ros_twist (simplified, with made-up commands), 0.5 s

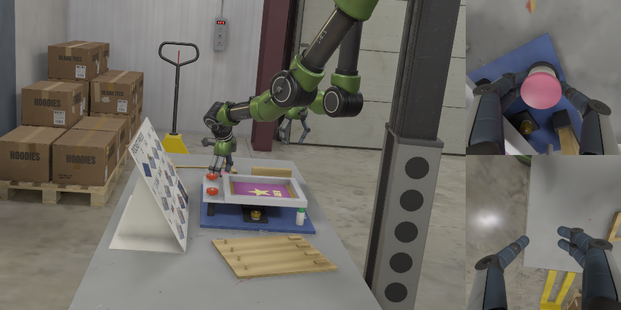R 216 -513 141, 0 0 -100, 91 42 0, 45, tips 0 -32 145, 12 30 147, -12 31 147. L 448 -196 49, 3 1 -100, -34 -94 -2, 44, tips 0 30 145, 12 -32 146, -12 -32 147. Base. Camera 225 1589 587, 10 -96 -24, -99 -13 8

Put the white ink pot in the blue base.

right_twist: {linear: {x: 0.000, y: 0.000, z: 0.000}, angular: {x: 0.00, y: 0.00, z: 0.00}}
right_gripper: {position: 0.045}
right_thumb: {thumb_x: 0.000, thumb_y: 0.000, thumb_z: 0.000}
right_index: {index_x: 0.000, index_y: 0.000, index_z: 0.000}
right_middle: {middle_x: 0.000, middle_y: 0.000, middle_z: 0.000}
left_twist: {linear: {x: 0.000, y: 0.001, z: 0.042}, angular: {x: 0.00, y: 0.00, z: 0.00}}
left_gripper: {position: 0.068}
left_thumb: {thumb_x: 0.000, thumb_y: 0.026, thumb_z: 0.000}
left_index: {index_x: 0.000, index_y: -0.023, index_z: 0.000}
left_middle: {middle_x: 0.000, middle_y: -0.023, middle_z: 0.000}
cmd_vel: {linear: {x: 0.000, y: 0.000}, angular: {z: 0.000}}
